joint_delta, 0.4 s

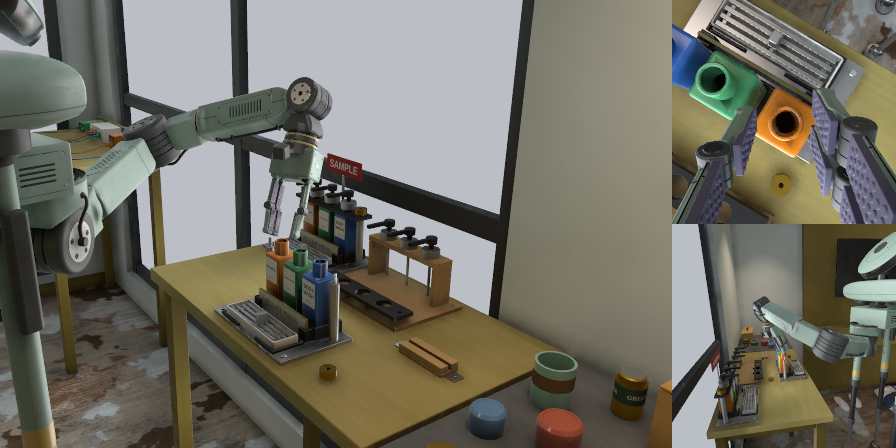R joints -30 103 71 99 47 105 84, 570 -203 156, -41 -12 -90, -27 96 0, 37. Torso joints 564. Camera -271 -987 545, 75 59 -32, 62 -78 2

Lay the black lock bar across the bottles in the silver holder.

R514544530454508429372518
